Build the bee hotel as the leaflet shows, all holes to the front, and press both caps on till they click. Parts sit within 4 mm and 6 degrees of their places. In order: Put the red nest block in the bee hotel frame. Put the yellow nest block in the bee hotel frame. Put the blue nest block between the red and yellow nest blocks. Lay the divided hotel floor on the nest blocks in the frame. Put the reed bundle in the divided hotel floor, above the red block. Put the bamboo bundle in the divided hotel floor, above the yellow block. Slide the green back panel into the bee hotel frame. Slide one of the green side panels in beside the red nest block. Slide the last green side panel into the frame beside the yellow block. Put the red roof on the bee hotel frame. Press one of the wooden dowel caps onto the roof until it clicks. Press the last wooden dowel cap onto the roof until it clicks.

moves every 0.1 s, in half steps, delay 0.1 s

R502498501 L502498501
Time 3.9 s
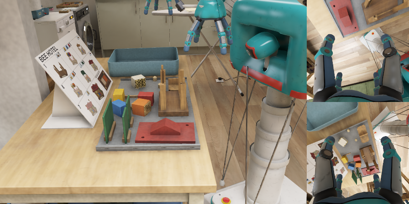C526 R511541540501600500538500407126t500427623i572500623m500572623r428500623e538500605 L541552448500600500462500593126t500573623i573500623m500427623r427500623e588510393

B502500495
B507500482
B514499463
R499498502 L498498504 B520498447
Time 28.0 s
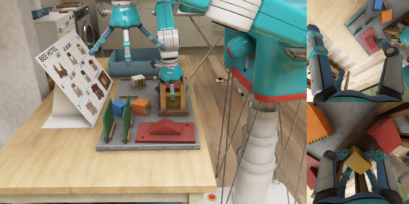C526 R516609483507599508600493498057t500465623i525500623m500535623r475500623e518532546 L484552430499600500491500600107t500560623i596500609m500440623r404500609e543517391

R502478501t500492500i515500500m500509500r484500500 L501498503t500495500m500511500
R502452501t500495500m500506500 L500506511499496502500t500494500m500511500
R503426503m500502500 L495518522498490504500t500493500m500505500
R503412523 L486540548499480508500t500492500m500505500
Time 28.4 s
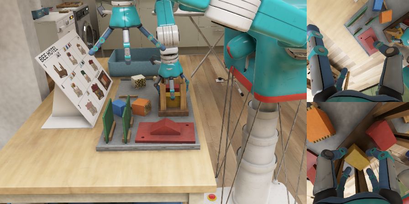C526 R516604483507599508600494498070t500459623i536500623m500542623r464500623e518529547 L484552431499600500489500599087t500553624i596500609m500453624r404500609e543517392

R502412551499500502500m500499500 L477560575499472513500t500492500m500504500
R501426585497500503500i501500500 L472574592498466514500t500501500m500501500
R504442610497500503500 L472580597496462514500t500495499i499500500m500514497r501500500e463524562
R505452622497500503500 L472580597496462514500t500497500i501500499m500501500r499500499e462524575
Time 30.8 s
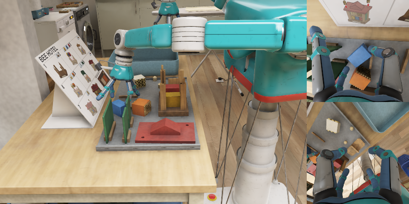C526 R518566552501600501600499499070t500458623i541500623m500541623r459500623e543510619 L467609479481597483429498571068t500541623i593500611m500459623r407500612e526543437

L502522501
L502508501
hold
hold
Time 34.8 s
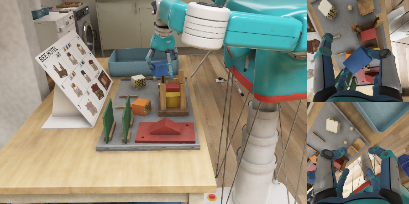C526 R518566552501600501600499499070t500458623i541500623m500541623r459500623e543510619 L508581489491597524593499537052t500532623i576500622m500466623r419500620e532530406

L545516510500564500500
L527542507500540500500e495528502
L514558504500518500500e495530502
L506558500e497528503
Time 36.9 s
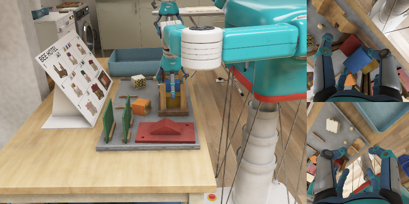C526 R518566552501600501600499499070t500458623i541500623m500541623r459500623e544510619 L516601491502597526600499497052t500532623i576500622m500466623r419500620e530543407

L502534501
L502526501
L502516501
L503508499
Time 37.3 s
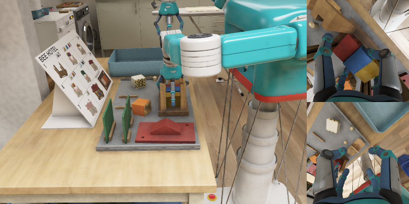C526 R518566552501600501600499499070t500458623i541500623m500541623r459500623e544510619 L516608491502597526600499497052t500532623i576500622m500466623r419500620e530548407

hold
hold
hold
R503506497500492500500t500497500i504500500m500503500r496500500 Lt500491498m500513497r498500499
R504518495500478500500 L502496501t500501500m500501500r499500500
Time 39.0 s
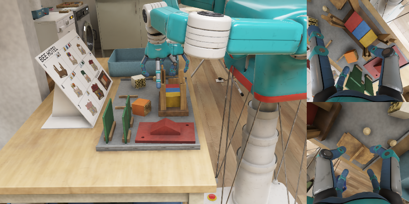C526 R523607541501600501509499600075t500456623i544500623m500544623r456500623e527532609 L502584477501598518600499498068t500541623i595500610m500459623r404500609e533534402

L413448418484500502500i501500499
R502498501 L414448416484500502500
L417450419486500503500
L421452425486500503500
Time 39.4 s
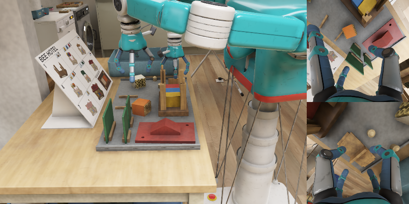C526 R523609541501600501502499600075t500456623i544500623m500544623r456500623e526533609 L483573459501600508600499498068t500541623i595500609m500459623r404500609e533529403

L442462443488500502500
L465476464493500501500
L484488482
hold
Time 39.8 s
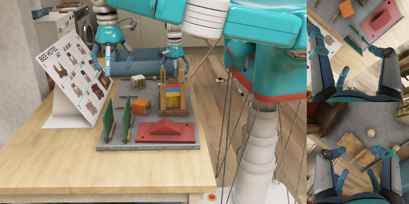C526 R523609541501600501502499600075t500456623i544500623m500544623r456500623e526533609 L470565446500600501600500498068t500541623i595500610m500459623r404500609e532525410

hold
hold
R503512499499500502500
R505528498499502502500
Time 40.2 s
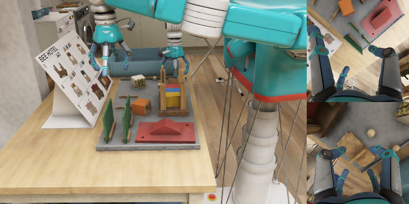C526 R523609541501600501502499600075t500456623i544500623m500544623r456500623e526533609 L469565446500600500600500498068t500541623i595500610m500459623r404500609e532525410

R505538498e491518490
R502536501
R502520501
hold
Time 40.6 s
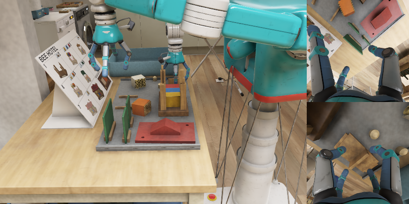C526 R523616541500600501503499600075t500456623i544500623m500544623r456500623e525537608 L469565446500600500600500498068t500541623i595500610m500459623r404500609e532525410

hold
hold
Rt500504500i496500500m500496500r504500500
Rt500505500i495500500m500495500r505500500
Rt500505500i495500500m500495500r505500500
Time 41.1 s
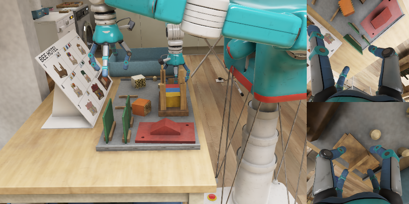C526 R523617541500600500503500600074t500456623i544500623m500544623r456500623e525537608 L469565446500600500600500498068t500541623i595500610m500459623r404500609e532525410

Rt500505500i495500500m500495500r505500500
Rt500505500i495500500m500495500r505500500
Rt500505500i495500500m500495500r505500500
Rt500505500i495500500m500495500r505500500
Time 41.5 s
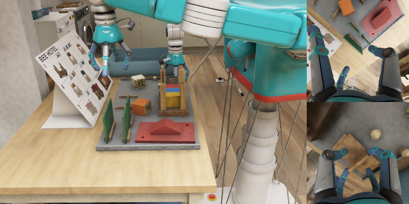C526 R523617541500600500503500600062t500463623i538500623m500538623r462500623e525537608 L469565446500600500600500498068t500541623i595500610m500459623r404500609e532525410

Rt500505500i501500500m500495500r499500500
Rt500505500i501500500m500494500r499500500
Rt500505500m500494500
Rt500505500i499500500m500494500
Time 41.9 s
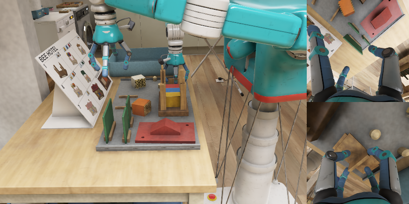C526 R523617541500600500503500600050t500469623i538500623m500532623r462500623e525537608 L469565446500600500600500498068t500541623i595500610m500459623r404500609e532525410

Rt500505500m500494500r501500500
Rt500505500m500494500
Rt500505500m500494500
Rt500505500m500494500
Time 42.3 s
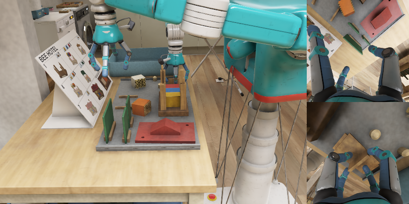C526 R523617541500600500503500600037t500475623i538500623m500525623r462500623e525537608 L469565446500600500600500498068t500541623i595500610m500459623r404500609e532525410

Rt500505500m500494500
Rt500505500m500494500
Rt500505500m500494500
Rt500505500m500494500
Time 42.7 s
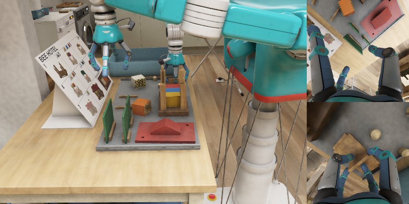C526 R523617541500600500503500600024t500481623i538500623m500519624r462500623e525537608 L469565446500600500600500498068t500541623i595500610m500459623r404500609e532525410

Rt500505500m500494500
Rt500505500m500494500
Rt500505500m500493500
Rt500505500m500493499
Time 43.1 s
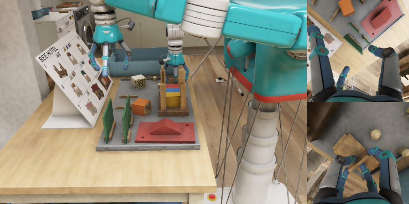C526 R523617541500600500503500600012t500487623i538500623m500512624r462500623e525537608 L469565446500600500600500498068t500541623i595500610m500459623r404500609e532525410

Rt500505500m500493499
Rt500501499i498500499m500496498r502500499
Rt500508495i487500497m500487492r513500497
Rt500514490i477500493m500478484r523500493
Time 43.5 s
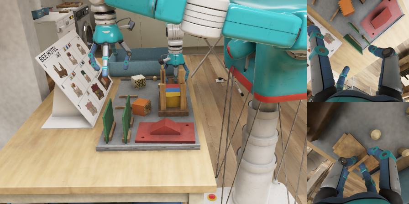C526 R523617541500600500503500600005t500490624i538500623m500509624r462500623e525537608 L469565446500600500600500498068t500541623i595500610m500459623r404500609e532525410

Rt500518488i472500490m500474480r528500490
Rr527500491
R500488500m500475481
R500476500
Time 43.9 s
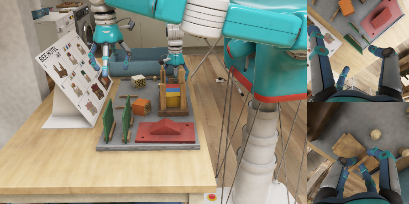C526 R523617541500600501503499600002t500492622i536500623m500507623r464500623e525537608 L469565446500600500600500498068t500541623i595500610m500459623r404500609e532525410

R502450501
R503426499
R503412499
R503410499
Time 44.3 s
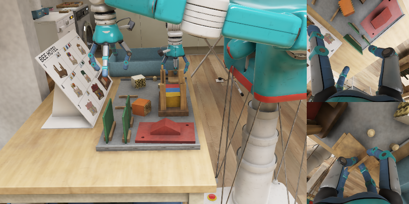C526 R523605541500600500503500600002t500492622i536500623m500507623r464500623e527532609 L469565446500600500600500498068t500541623i595500610m500459623r404500609e532525410

R502410501502500501500
R501410498e518448503
R500416489
R499428476
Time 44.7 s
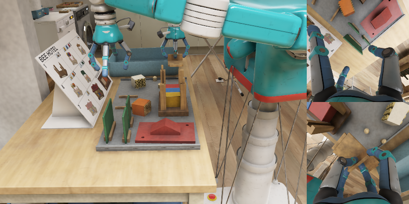C526 R523587540500600501503499600002t500492622i536500623m500507623r464500623e530521610 L469565446500600500600500498068t500541623i595500610m500459623r404500609e532525410

R494454441502500501500
R490478405504500500500
R488492380e451490375
R486496373504500500500
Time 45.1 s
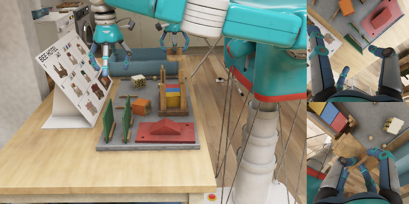C526 R521579525500600503503497600002t500492622i536500623m500507623r464500623e526516598 L469565446500600500600500498068t500541623i595500610m500459623r404500609e532525410

R488498373504500502500
R488500378504500502500
R491512403
R495524435
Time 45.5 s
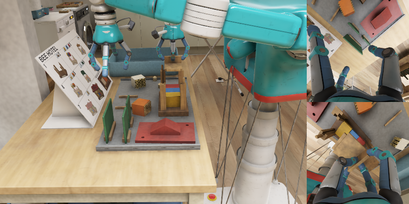C526 R518579499500600506503494600002t500492622i536500623m500507623r464500623e519516570 L469565446500600500600500498068t500541623i595500610m500459623r404500609e532525410

R497522471500500500500
R499512491
hold
hold
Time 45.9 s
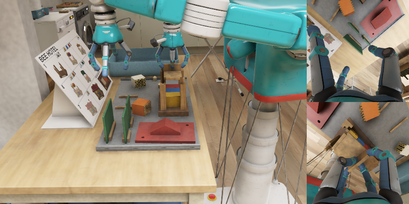C526 R517583493500600507503493600002t500492622i536500623m500507623r464500623e518519560 L469565446500600500600500498068t500541623i595500610m500459623r404500609e532525410

hold
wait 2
R502500501
R502504501502500501500
R502504501
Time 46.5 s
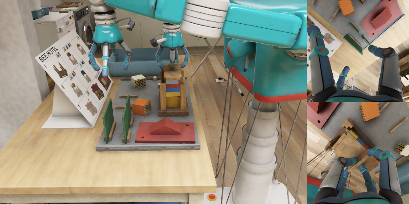C526 R517583493500600506503494600002t500492622i536500623m500507623r464500623e518519561 L469565446500600500600500498068t500541623i595500610m500459623r404500609e532525410

R502502501
R502506501
R503508499
R502508494
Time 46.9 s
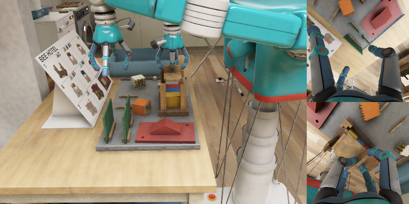C526 R517585493500600507503493600002t500492622i536500623m500507623r464500623e518520560 L469565446500600500600500498068t500541623i595500610m500459623r404500609e532525410

R502508494
R502512496
R502514501
R502508501
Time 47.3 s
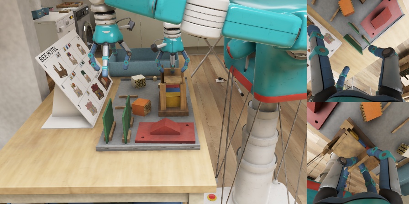C526 R517588492500600507503493600002t500492622i536500623m500507623r464500623e518521559 L469565446500600500600500498068t500541623i595500610m500459623r404500609e532525410

hold
hold
hold
hold
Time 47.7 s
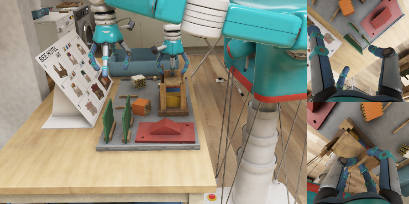C526 R517589492500600507503493600002t500492622i536500623m500507623r464500623e518522559 L469565446500600500600500498068t500541623i595500610m500459623r404500609e532525410

R502502501498500499500
R501510503496500498500
R501518503494502500500
R501524503
R502532501496500498500
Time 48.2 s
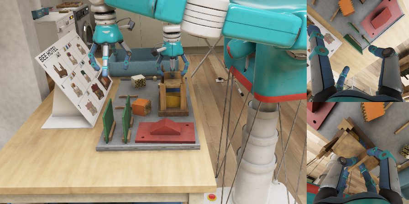C526 R517592493500600505504495600002t500492622i536500623m500507623r464500623e517524561 L469565446500600500600500498068t500541623i595500610m500459623r404500609e532525410

R504536502
R502530501
R502518501
R503506499
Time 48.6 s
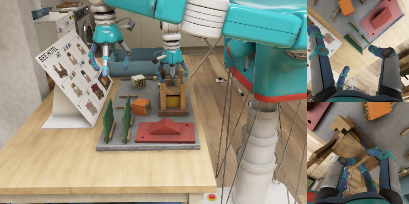C526 R517599493501600503504497600002t500492622i536500623m500507623r464500623e516528561 L469565446500600500600500498068t500541623i595500610m500459623r404500609e532525410

R503500499
hold
hold
Rt500512493i480499494m500481488r521499494 L504496486500494500500
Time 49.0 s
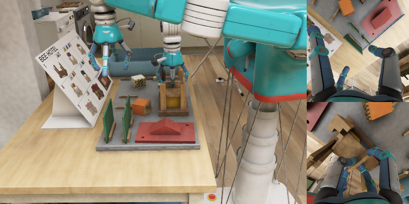C526 R517600493501600503504497600002t500492622i536500622m500507623r464500623e516529561 L469565446500600500600500498068t500541623i595500610m500459623r404500609e532525410

R502496501t500504498i493500499m500493497r507500499 L507496468500484500500
R502494501t500499500i501500500m500501500r499500500 L513498434500466500500
R502492501t500498500i502500500m500502500r498500500 L517498403500450500500
R501486498t500497500i503500500m500503500r497500500 L519498399500448500500
